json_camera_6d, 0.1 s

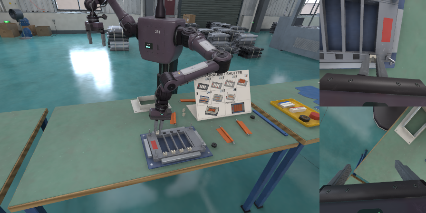R -401 -407 1052, -3 84 54, 87 29 -41, 110. L -11 129 897, -15 93 33, -95 -4 -32, 15. Base. Camera 1449, 3 -84 -54
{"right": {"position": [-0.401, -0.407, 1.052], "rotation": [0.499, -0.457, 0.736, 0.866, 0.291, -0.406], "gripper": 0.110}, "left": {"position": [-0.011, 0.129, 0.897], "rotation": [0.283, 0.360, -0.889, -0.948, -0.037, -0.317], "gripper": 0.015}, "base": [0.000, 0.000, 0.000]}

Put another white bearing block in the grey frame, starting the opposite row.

{"right": {"position": [-0.400, -0.407, 1.052], "rotation": [0.499, -0.457, 0.736, 0.866, 0.291, -0.406], "gripper": 0.110}, "left": {"position": [-0.012, 0.130, 0.897], "rotation": [0.284, 0.360, -0.889, -0.948, -0.037, -0.317], "gripper": 0.000}, "base": [0.000, 0.000, 0.000]}
